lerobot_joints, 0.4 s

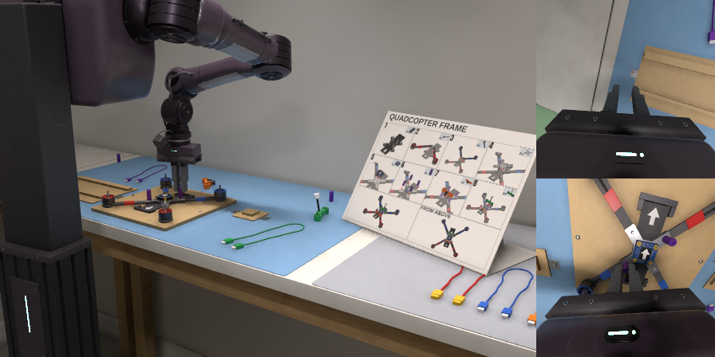R joints 71 17 -102 100 -75 -22 165, 349 -13 54, 0 0 -100, -14 99 0, 10. L joints 95 105 -120 127 -57 -35 -76, 336 456 132, 29 25 -92, 4 -97 -25, 22. Torso joints 870. Base. Camera -895 -925 494, 86 44 -26, 46 -89 -1
{"right_j1.pos": 70.8, "right_j2.pos": 16.9, "right_j3.pos": -102.5, "right_j4.pos": 100.4, "right_j5.pos": -75.2, "right_j6.pos": -21.7, "right_j7.pos": 164.8, "right_grip.pos": 10, "left_j1.pos": 95.3, "left_j2.pos": 105.2, "left_j3.pos": -119.6, "left_j4.pos": 126.5, "left_j5.pos": -57.1, "left_j6.pos": -34.7, "left_j7.pos": -76.5, "left_grip.pos": 20, "t1.pos": 869.8, "forward.pos": 0.0, "left.pos": 0.0, "turn_left.pos": 0.0}

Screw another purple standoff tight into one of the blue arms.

{"right_j1.pos": 70.8, "right_j2.pos": 16.8, "right_j3.pos": -102.5, "right_j4.pos": 100.5, "right_j5.pos": -75.3, "right_j6.pos": -21.6, "right_j7.pos": 165.0, "right_grip.pos": 23, "left_j1.pos": 95.3, "left_j2.pos": 105.2, "left_j3.pos": -119.6, "left_j4.pos": 126.5, "left_j5.pos": -57.0, "left_j6.pos": -34.6, "left_j7.pos": -76.5, "left_grip.pos": 20, "t1.pos": 869.8, "forward.pos": 0.1, "left.pos": 0.0, "turn_left.pos": 0.0}
